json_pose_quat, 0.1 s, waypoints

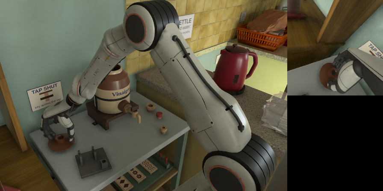R 710 201 43, 0 0 -100, 76 65 0, 64, tips 21 24 177, 34 109 178, 9 109 178, -14 57 93, -30 55 85. Base. Camera -72 364 699, 68 -52 -52, -59 -80 4
{"arm": {"position": [0.710, 0.201, 0.043], "rotation": [0.001, 0.421, 0.907, -0.002], "gripper": 0.064, "thumb": [0.021, 0.024, 0.177], "index": [0.034, 0.109, 0.178], "middle": [0.009, 0.109, 0.178], "ring": [-0.014, 0.057, 0.093], "little": [-0.030, 0.055, 0.085]}, "base": [0.000, 0.000, 0.000]}

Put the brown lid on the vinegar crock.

{"arm": {"position": [0.710, 0.201, 0.042], "rotation": [-0.001, 0.421, 0.907, -0.002], "thumb": [0.021, 0.023, 0.177]}}
